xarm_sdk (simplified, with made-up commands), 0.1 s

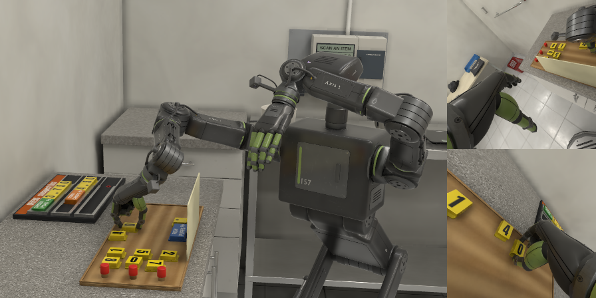R 551 -335 27, -17 -10 -98, 48 -88 0, 20, tips 15 23 124, 15 72 125, 6 44 74, -10 40 66, -21 39 60. L 427 -8 238, 0 0 -100, -100 0 0, 96, tips 15 12 123, 21 -106 124, 4 -106 125, -13 -107 122, -28 -104 102. Base. Camera 1713 714 671, -81 -53 -27, -55 83 3
right.set_servo_cartesian([551.1, -334.9, 27.0, 179.9, 11.3, 28.7])
right.set_gripper_position(175)
right.move_thumb(15.0, 23.2, 124.4)
right.move_index(14.9, 72.1, 125.1)
right.move_middle(6.3, 43.8, 73.8)
right.move_ring(-9.9, 40.1, 66.3)
right.move_little(-21.1, 39.0, 59.6)
left.set_servo_cartesian([426.8, -8.5, 237.6, 179.9, 0.1, -90.0])
left.set_gripper_position(850)
left.move_thumb(15.1, 12.0, 123.1)
left.move_index(21.1, -105.7, 124.2)
left.move_middle(4.0, -106.2, 125.3)
left.move_ring(-12.5, -106.9, 121.5)
left.move_little(-28.1, -104.4, 102.2)
base.move(0.0, 0.0, 0.0)

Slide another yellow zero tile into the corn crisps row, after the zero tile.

right.set_servo_cartesian([550.8, -335.4, 34.9, 179.9, 11.3, 28.7])
right.set_gripper_position(36)
right.move_thumb(16.0, 31.1, 122.9)
right.move_index(16.4, 64.2, 123.6)
right.move_middle(6.3, 43.9, 72.4)
right.move_ring(-9.9, 40.1, 64.3)
right.move_little(-21.1, 39.0, 58.1)
base.move(0.1, 0.1, 0.0)
